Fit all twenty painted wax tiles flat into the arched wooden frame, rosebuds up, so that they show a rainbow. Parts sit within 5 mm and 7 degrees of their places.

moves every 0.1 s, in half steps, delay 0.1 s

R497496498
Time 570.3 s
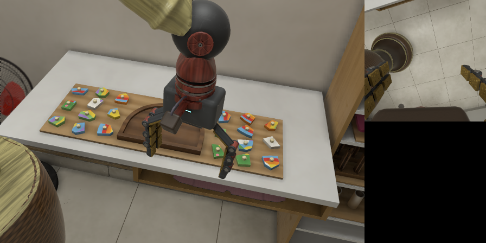C542 R512622361500600500591500459132e421501365

R498496499 B500497500
B502488500
B503476500
B504464500
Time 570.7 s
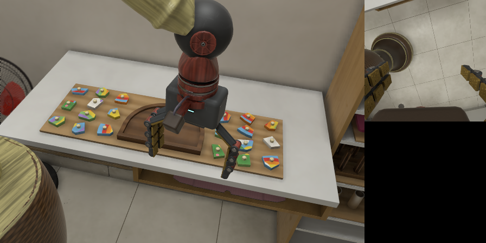C542 R514621360501600500591499459132e423501364

B505455500
R503500495 B507448500
B507444501
B507443501
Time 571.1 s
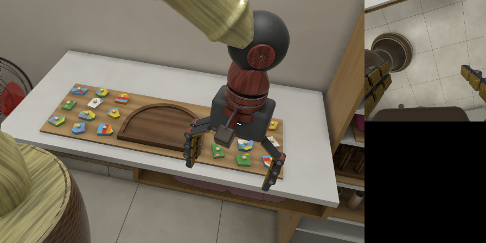C542 R534622354500600500591500459132e440502359

B507446500
B506451500
B505459500
B504469500
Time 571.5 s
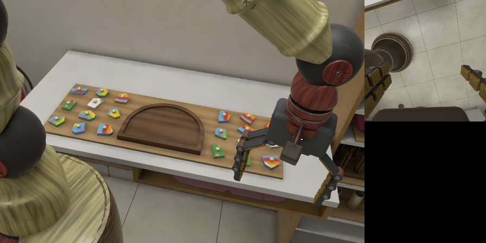C542 R555622347500600500591500459132e462501352

B502480500
hold
hold
hold
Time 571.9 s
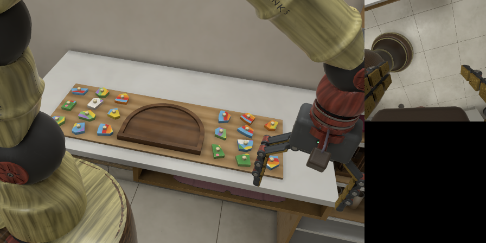C542 R562622345500600500591500459132e470501349

hold
hold
hold
hold
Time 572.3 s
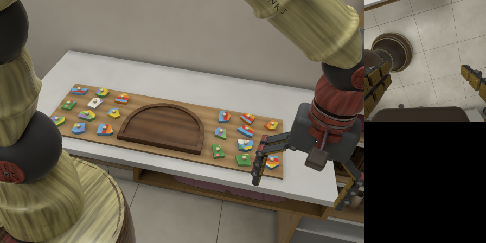C542 R562622345500600500591500459132e471501349

hold
hold
hold
R498504522497498501500
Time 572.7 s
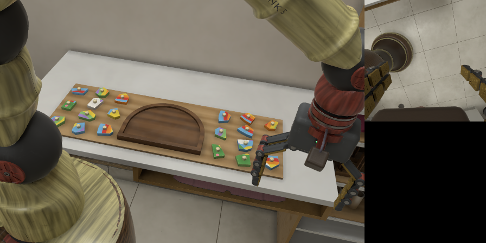C542 R561622345500600500591500459132e470501349

R500512549494496501500
R498518579493494503500
R498522595493494503500
R499526605493494503500
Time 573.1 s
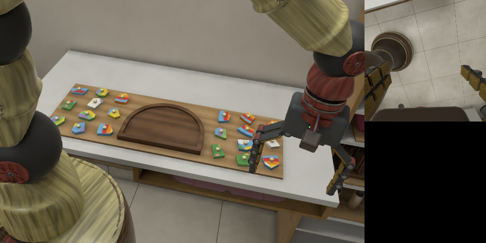C542 R562625358499600496592500462132e473502352

R498528609494494501500
R499528612496492502500
R499526612496492502500
R500528610496494502500
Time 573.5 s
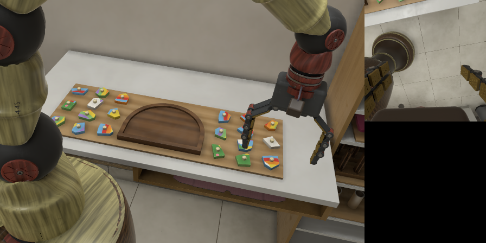C542 R562632381497599490594500466132e479505361

R500528610496494502500
R499528612496494502500
R499526612494494501500
R499526612494494501500
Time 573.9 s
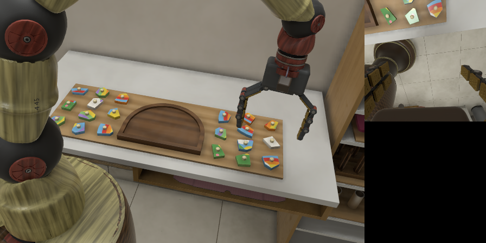C542 R563638405495599485595500470132e487511374

R499528612496494502500
R500528610497494501500
R501528609496494500500
R500522599494494501500
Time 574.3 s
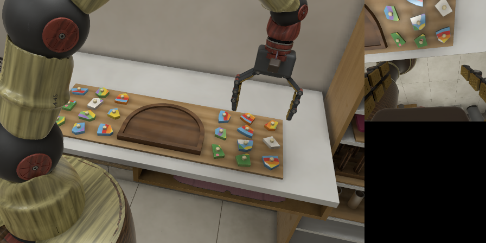C542 R563645429495598480597500474132e494520389

R500520584496494502500
R498514560497494501500
R497508538496494500500
R498500518
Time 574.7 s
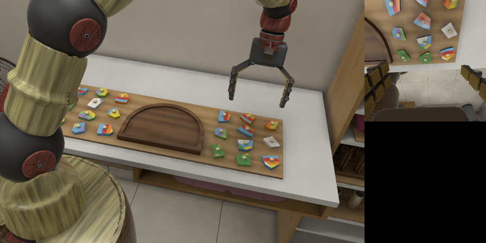C542 R564649446495597476598500479132e498529401

R498498503500498500500
hold
hold
hold
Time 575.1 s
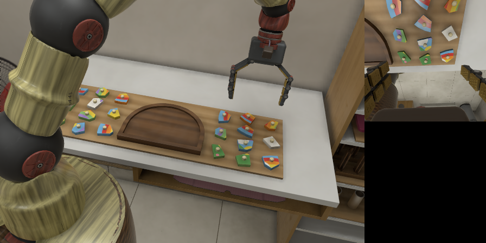C542 R564650447495597475598500480132e499531404

hold
R496494500
hold
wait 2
R473496502
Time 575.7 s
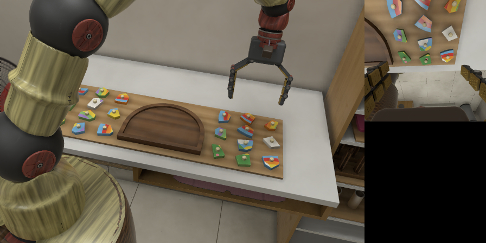C542 R564649447495597475598500480132e499530403

R445496509
R415494516
R399494520
R386496521
